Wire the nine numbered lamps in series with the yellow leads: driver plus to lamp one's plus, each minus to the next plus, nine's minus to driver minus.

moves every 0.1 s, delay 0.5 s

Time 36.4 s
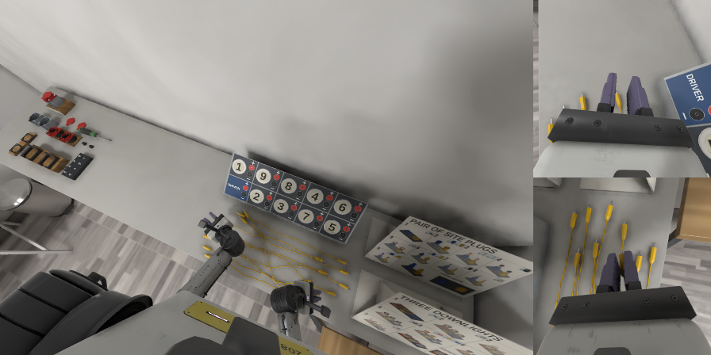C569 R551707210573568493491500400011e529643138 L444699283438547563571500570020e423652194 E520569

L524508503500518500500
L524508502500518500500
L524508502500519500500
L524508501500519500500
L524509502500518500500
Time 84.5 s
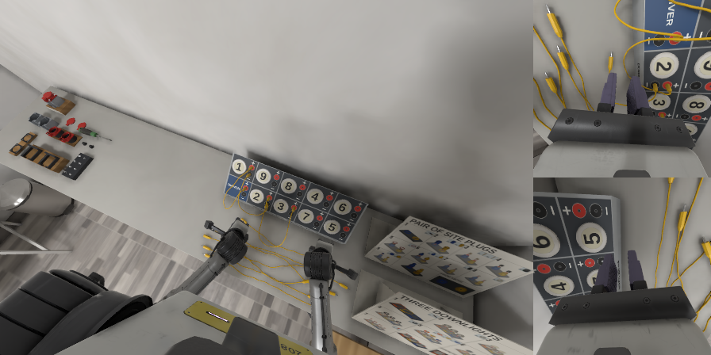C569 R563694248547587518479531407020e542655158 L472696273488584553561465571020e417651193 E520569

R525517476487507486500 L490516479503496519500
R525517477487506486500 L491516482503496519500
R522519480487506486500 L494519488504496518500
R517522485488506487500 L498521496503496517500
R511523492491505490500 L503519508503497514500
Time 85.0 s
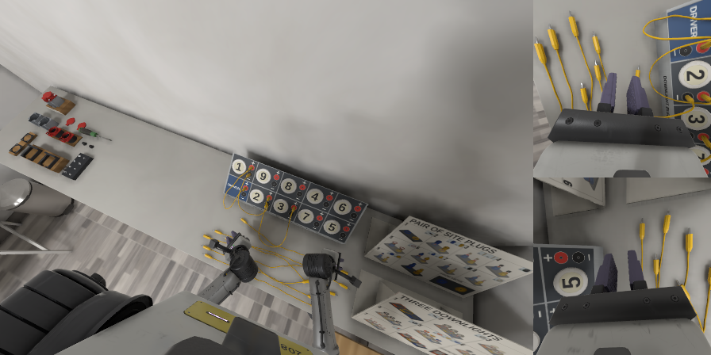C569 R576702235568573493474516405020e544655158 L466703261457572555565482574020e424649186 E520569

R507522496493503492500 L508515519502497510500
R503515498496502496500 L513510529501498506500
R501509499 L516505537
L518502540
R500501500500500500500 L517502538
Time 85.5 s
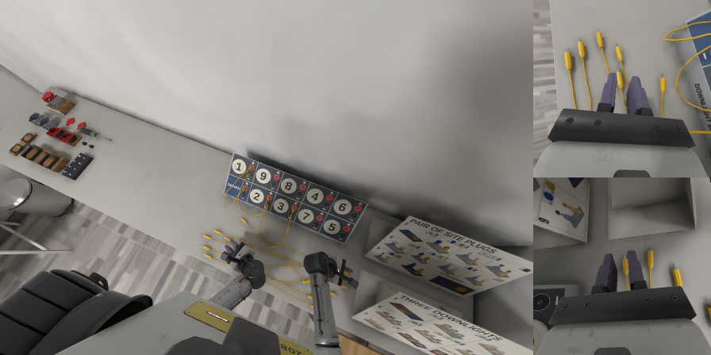C569 R587714226582550471466502406020e547657164 L464713258433549556563498578020e434652190 E520569

L513504531
L509505523
L504505513
L501504505
hold
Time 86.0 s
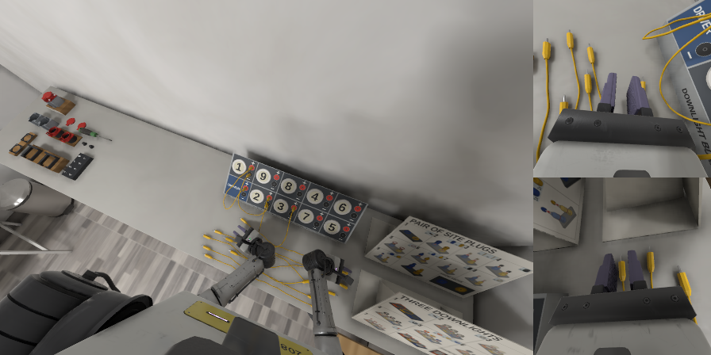C569 R588718225583547469464500407020e547658168 L472716275431546555562500578020e446657205 E520569

L500501500
hold
hold
R501504502 L501503501500501500500
R502507503500501500500 L501507503
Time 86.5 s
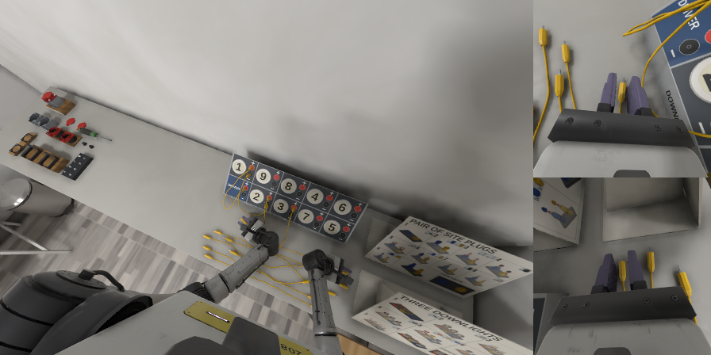C569 R588718225583547469464500407020e547658168 L474718281431547555562500578020e449658212 E520569

R502511504 L501511504500501500500
R501514503500501500500 L501513503500501500500
R500513502 L501512501
R500509501 L500509500
hold
L500502500
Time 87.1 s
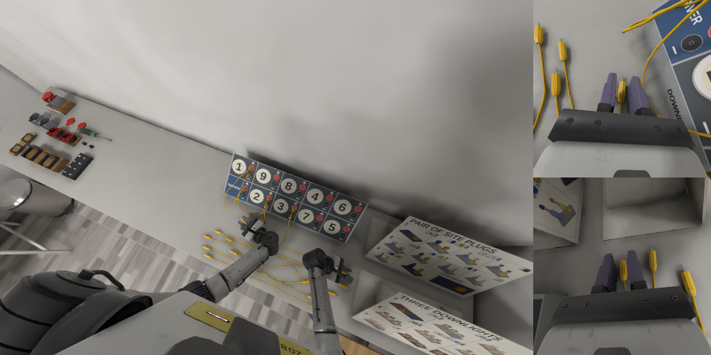C569 R588720226582547468464500407020e547658170 L474720282431547556563500578020e450658213 E520569

R500500500500500500480 L500501500500500500480
hold
hold
hold
R500500500
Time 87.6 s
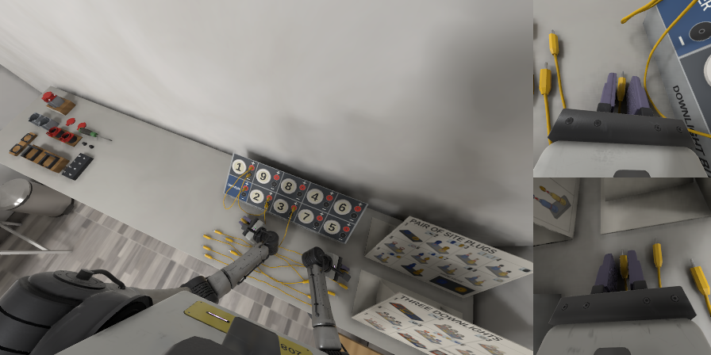C569 R588724227582547467463500407020e547659173 L475724283432546556564500577020e451658216 E520569

L500501500
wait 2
R499496498 L500497498
R496492495 L499492493
R491488486 L496487482
R486485477500500501500 L492486470
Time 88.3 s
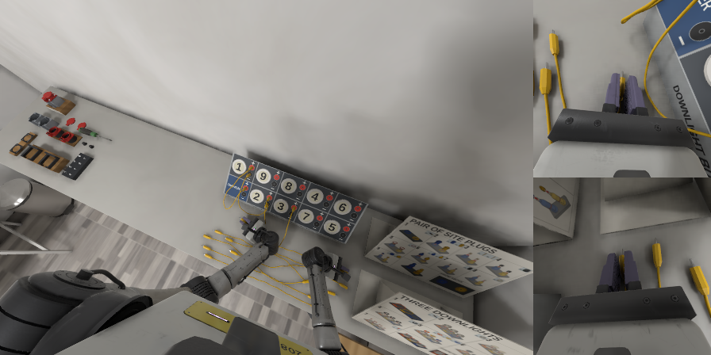C569 R588724227582547467463500407011e547659173 L475724282432546556564500577011e451658216 E520569

R481486466502499503500 L488488460500501498500
R479488462505497505500 L485491455499501495500
R481485471509496509500 L485492457499501490500
R486480488511495512500 L489491464498501486500
R493475511512494512500 L499488479498501483500
R496471527512494512500 L510484492498501481500
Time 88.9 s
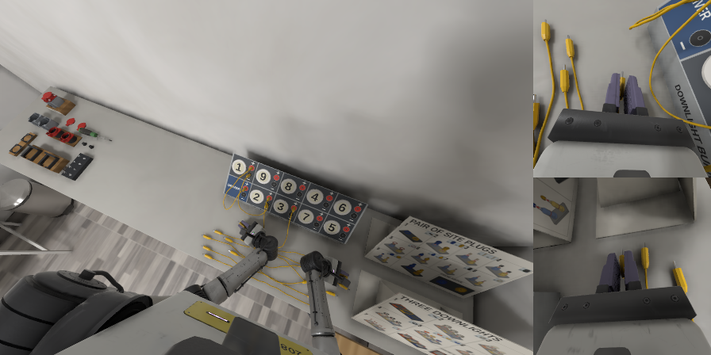C569 R583718218581549469464501407011e544656161 L472718271433548556564499577011e445657204 E520569

R498469536512494513500 L519481502498501480500
R498468537512494513500 L525480507498501480500
R498468536512494513500 L528479509498502481500
R499468536512494513500 L528479509498502481500
R499470537513494513500 L528480509497501480500
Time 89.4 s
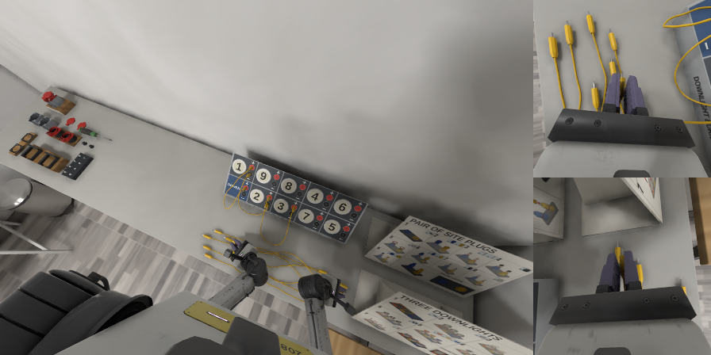C569 R576707216572568487471512405011e544649144 L469713256449565556563485576011e432650187 E520569

R498472538513494513500 L528481510497501480500
R498472540513494513500 L528482511498502481500
R499473541513494513500 L527484512498502481500
R499474540512494513500 L527485512498501480500
R499474539512493513500 L527485512498501480500
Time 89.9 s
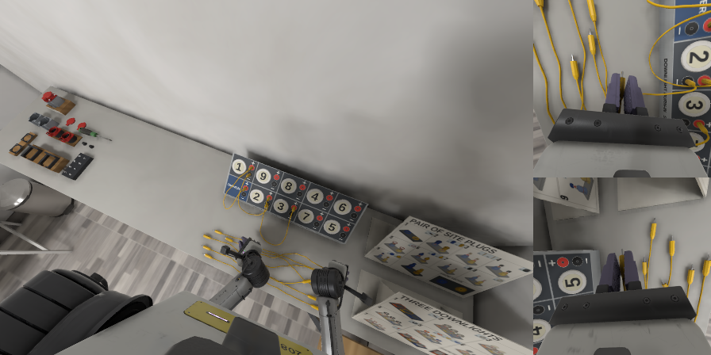C569 R575692233556583508476525406011e548651148 L481703260473580554558469575011e432649185 E520569

R499474538512493513500 L528484512498502480500
R499474538513494513500e509507528 L528485512498502480500
R498476538513494513500e507507529 L527488512498501480500
R497480538512494513500e507505528 L526493513497501480500
R496491536512494514500e506503523 L526503513497502480500
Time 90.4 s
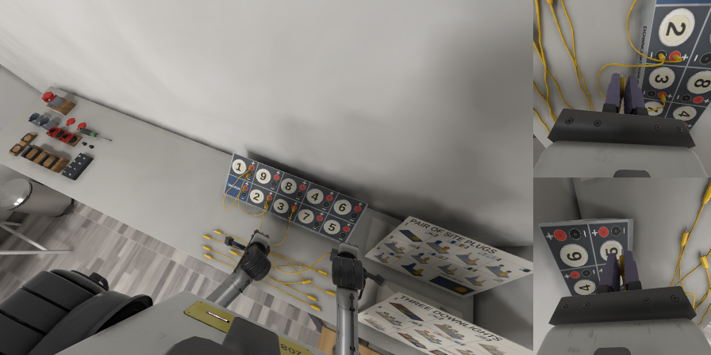C569 R574676255530589535479542412011e555655160 L497693266507586550544452576011e434651188 E520569

R494503535513494514500e502502515 L525513513498502481500
R491517532513494513500e499502509 L524520512498502481500
R490525530512495512500e498501506 L523522513498502480500
R491528527511495511500e499501507 L521522514498501482500
R494526524509496509500 L518521513498501485500
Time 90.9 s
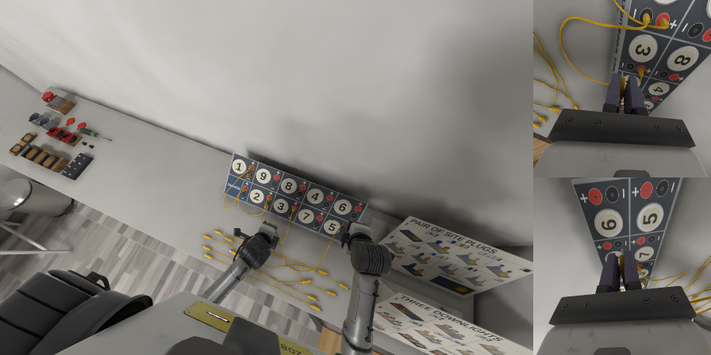C569 R573665273507584554477554419011e559658174 L510688272536581546528443577011e434654195 E520569

R498522518505497506500 L514519512498501490500
R501517513502499503500 L509517511499501495500
R502512508 L505512509
R501508504500500500500 L502508505
R501504502 L501504502500500500500
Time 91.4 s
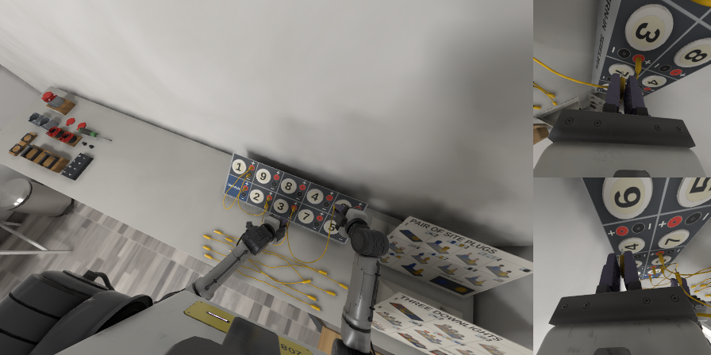C569 R569676291482568571471565430011e559659179 L524699279564565542509440579011e432658208 E520569

hold
hold
hold
R500502500 L500501501
R501504502 L501502502
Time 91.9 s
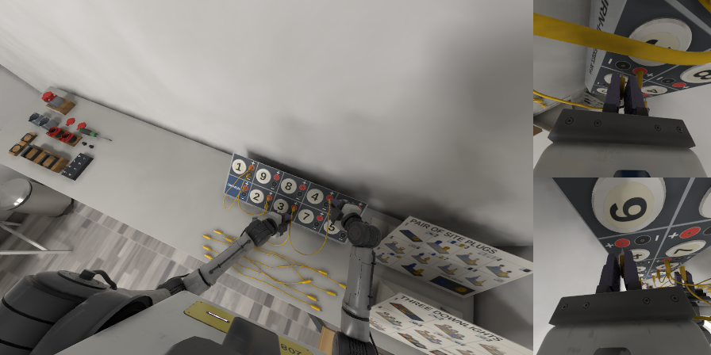C569 R569682295479566572470566431011e561659182 L526705283567562541507440580011e433659215 E520569

R502506504 L501504504
R502506505 L502506504
L501505503
hold
L500500500500500500500
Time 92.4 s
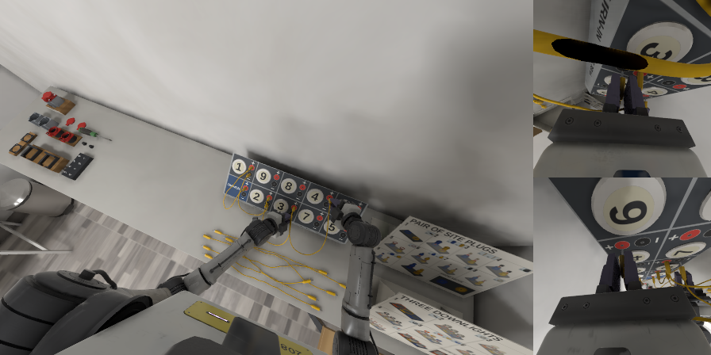C569 R570683296479566572470566431011e561659182 L527705284567562541507440580011e433659215 E520569

hold
R501501501 L500501500
R502504503 L501504503
R503508506500501499500 L502508506500499501500
R504510507 L503510508
R504510507499501498500 L502509507500499502500
L502508507
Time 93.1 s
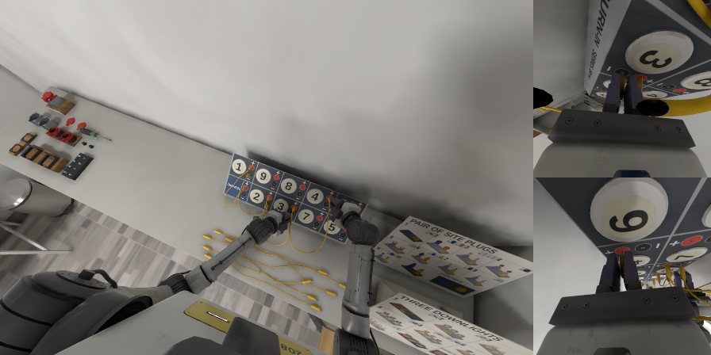C569 R570684296479566572470566431011e561659184 L527707285567562541507440579011e433659217 E520569

L501506505
hold
hold
R502503502499501499500e495501502 L500502502
R500500500499500500500 L500499500499500501500
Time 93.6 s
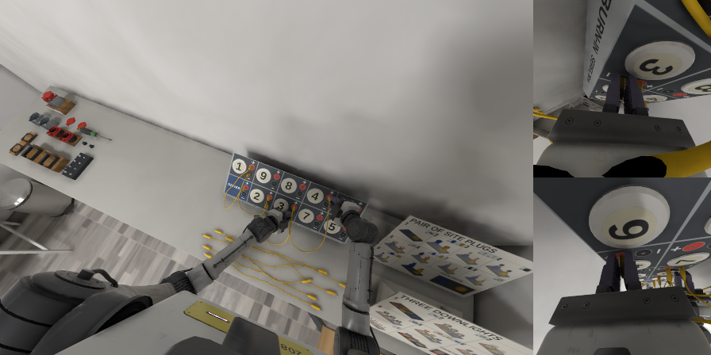C569 R571686298479566572470566431011e562659185 L528709287567561542506439579011e435660219 E520569

R500499499 L500498499
L500498499500500500500
hold
hold
R500499499500500500510 L500498499500500499510
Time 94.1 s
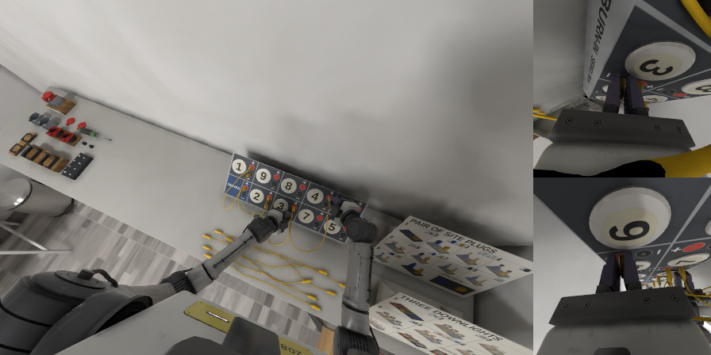C569 R571686298479566572470566431011e561659185 L527709287567562541507440579011e434660218 E520569

R500499499500500500509 L500498499500500499509
hold
hold
hold
L499501500
hold
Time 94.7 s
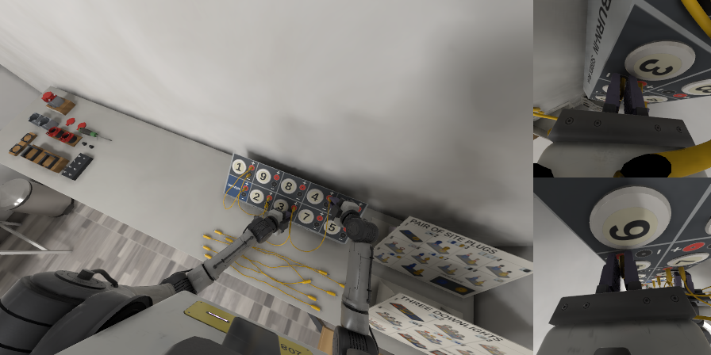C569 R571686298480566572470566431015e561659185 L528709287567562541507440580011e435660218 E520569

hold
hold
R501496496 L496496497
R503491490 L490491494
R505484480500500499500 L482484489500500502500
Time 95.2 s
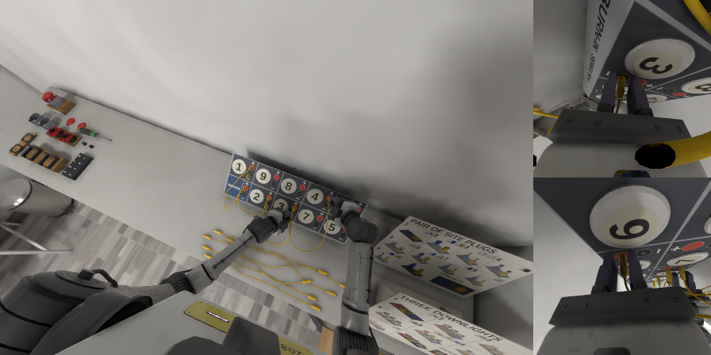C569 R571686298479566572470566431020e561659185 L527708286567562541506440580020e434660218 E520569

R507477473498500496500 L476479485500500505500
R509473469496501492500e503497477 L473476483500498510500
R509472469494501488500e502496479 L473476483500497514500
R507475469493500485500e503496481 L474477484500496517500e505491466
R505479468493500484500e503496481 L472479485499496519500e507491469
R498492466492501483500 L470486487499496519500e506492474
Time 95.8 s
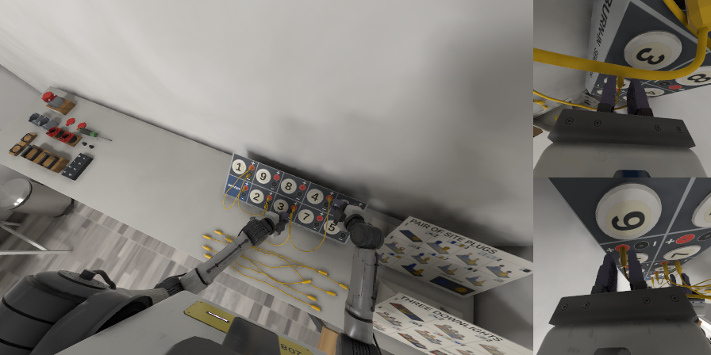C569 R572680290481568571472566430020e563658178 L521702282565564541509440579020e428658212 E520569

R490504465492501482500 L467494489499496519500
R484515466492501483500 L465503492500496519500
R482519466492501483500 L464508493500496519500
R481521466491500483500 L463511493499496520500
R481520465492500483500e471491471 L461511493499496520500
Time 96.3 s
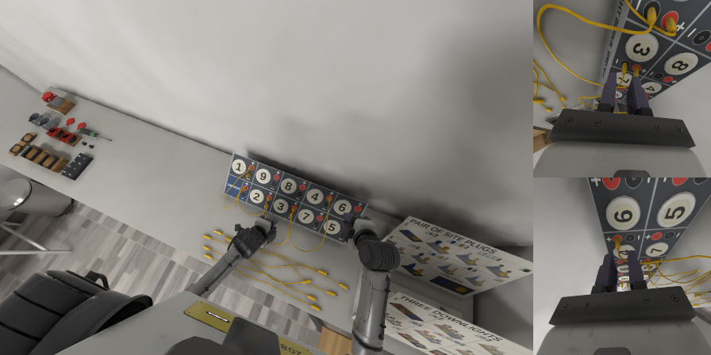C569 R575668273501578563488562423020e563656167 L506691274541580544521445581020e429654196 E520569

R481520465492501483500e468489470 L462510493500496520500
R480521464492501483500e469486472 L462509493500496519500
R481522465492501483500 L463509493499496519500
R482523466492501483500 L463509494499496519500
R482524468492501483500 L463510494499496519500
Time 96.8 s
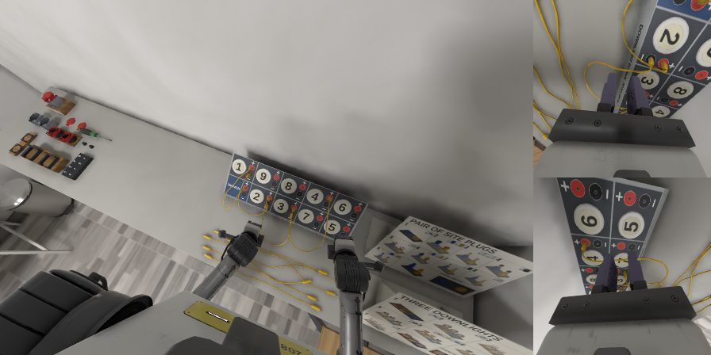C569 R566677255527582551505551414020e552652151 L487695270508589545533455583020e427651190 E520569

R483526469492500483500 L462510494500496519500
R483528470491500482500 L462510494500496520500
R483529470491501482500 L462510495499496519500
R482529471492501483500 L463510496499496519500
R483529471492501483500 L463511496499496519500
